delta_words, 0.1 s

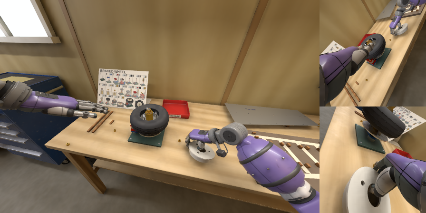R 169 482 332, -5 100 5, -73 -7 68, 12, tips 16 34 122, 24 62 123, 7 59 124, -10 43 56. L -268 250 239, 0 100 0, -71 0 -71, 29, tips 55 -104 74, 27 -143 97, 5 -154 102, -18 -145 98. Base. Head 0 34. Camera 1320, 0 57 83, 100 0 0

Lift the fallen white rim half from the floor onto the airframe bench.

R up 1 tipaway 0 open 40t500476502i500519502m500524500r500499505 L right 0 open 1t499500500i500500500m500500500r500500500 B500500500
